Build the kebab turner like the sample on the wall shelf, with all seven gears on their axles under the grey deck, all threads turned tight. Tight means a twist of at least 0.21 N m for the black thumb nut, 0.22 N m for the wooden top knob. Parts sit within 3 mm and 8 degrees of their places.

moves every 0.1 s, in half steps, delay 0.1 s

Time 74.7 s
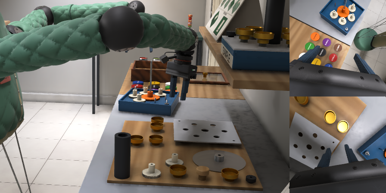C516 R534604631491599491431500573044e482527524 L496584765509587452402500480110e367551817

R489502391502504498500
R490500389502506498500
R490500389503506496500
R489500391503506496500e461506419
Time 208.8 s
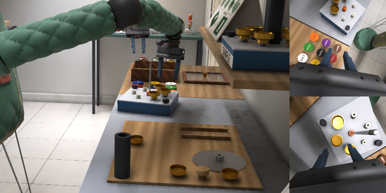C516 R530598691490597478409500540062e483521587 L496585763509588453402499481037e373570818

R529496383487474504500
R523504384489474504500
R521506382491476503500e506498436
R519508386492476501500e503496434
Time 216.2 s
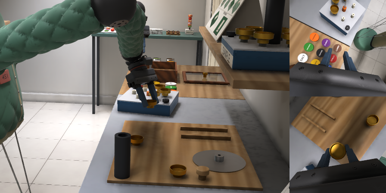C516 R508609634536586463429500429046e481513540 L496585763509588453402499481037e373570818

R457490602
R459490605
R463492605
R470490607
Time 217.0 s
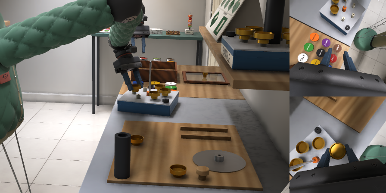C516 R495606679536586463429499429046e482515583 L496585763509588453402499481037e373570818

R521496609504504501500
R534500603504504503500
R542506592504504503500
R537514571504504501500
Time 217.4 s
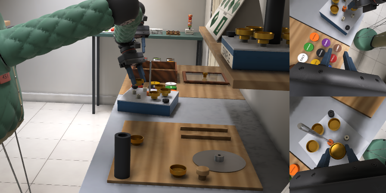C516 R500606702533587464427499431046e479522602 L496585763509588453402499480037e373570818

R525518545504504501500
R513512518
R506502501
hold
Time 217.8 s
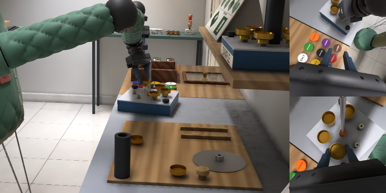C516 R505610711532588465426500433046e479526608 L496585763509588453402499481037e373570818

R498496498
hold
R498502498
R499508496498500498500
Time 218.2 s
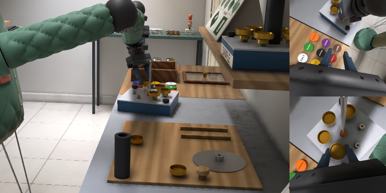C516 R505610711532588465426500433046e479526608 L496585763509588453402499480037e373570818

R499510496
R496512497
R496514499
R496514499
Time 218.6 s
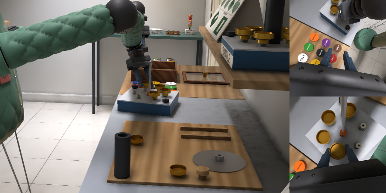C516 R506612710533587464426500433046e479527609 L496585763509588453402499481037e373570818

R496516499
hold
hold
hold
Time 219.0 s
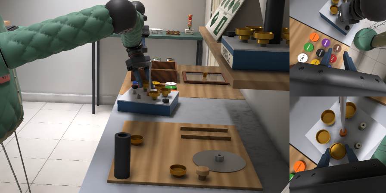C516 R506612710533587464426500433046e479527609 L496585763509588453402499481037e373570818

R496508501
R495502503
R494500501
R492498497
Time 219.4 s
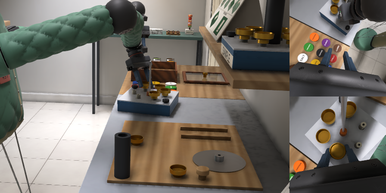C516 R505613711532587464426500433046e479528609 L496585763509588453402499480037e373570818

R495492491
R497494491
R501496494
R503496496
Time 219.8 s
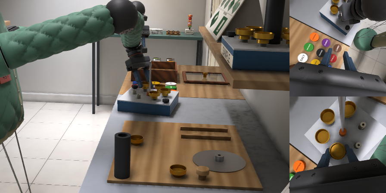C516 R505613711533588465426500433046e479527608 L496585763509588453402499480037e373570818

R504496499
R502498502
R497498504
R493498503
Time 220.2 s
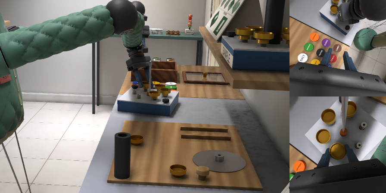C516 R506613711532588464426500433046e479527609 L496585763509588453402499481037e373570818

R490496498
R491496494
R495496491
R497496491
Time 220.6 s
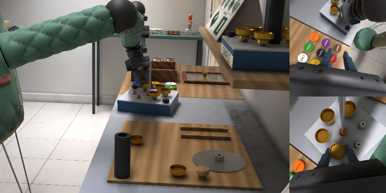C516 R505613711533587464426501433046e479527609 L496585763509588453402499481037e373570818

R499498494
R500498498
R500504500
R498510500
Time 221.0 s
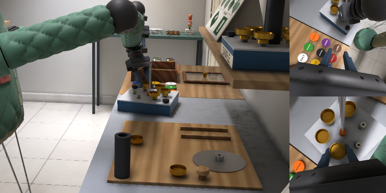C516 R505613711532587464426500433046e479527609 L496585763509588453402499480037e373570818

R498508498
hold
hold
R498500498500500500512
hold
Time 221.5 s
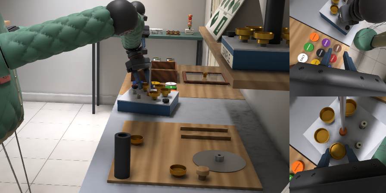C516 R505614711533587464426500433046e479528609 L496585763509588453402499481037e373570818

hold
hold
hold
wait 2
R491476507500500500504
